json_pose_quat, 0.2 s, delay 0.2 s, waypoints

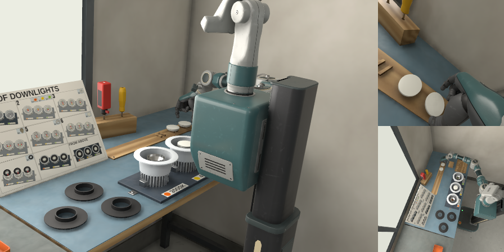R 608 -556 49, 0 1 -100, 100 5 0, 42, tips 15 7 125, 15 86 126, 6 43 74, -10 40 66, -22 39 60. Base. Camera -474 968 664, 54 -78 -33, -80 -59 9
{"arm": {"position": [0.608, -0.556, 0.049], "rotation": [0.003, -0.690, -0.724, -0.002], "gripper": 0.042, "thumb": [0.015, 0.007, 0.125], "index": [0.015, 0.086, 0.126], "middle": [0.006, 0.043, 0.074], "ring": [-0.010, 0.040, 0.066], "little": [-0.022, 0.039, 0.060]}, "base": [0.000, 0.000, 0.000]}

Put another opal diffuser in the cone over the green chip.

{"arm": {"position": [0.612, -0.560, 0.046], "rotation": [-0.001, -0.693, -0.721, -0.002], "gripper": 0.043, "index": [0.015, 0.085, 0.126], "ring": [-0.010, 0.041, 0.066]}}
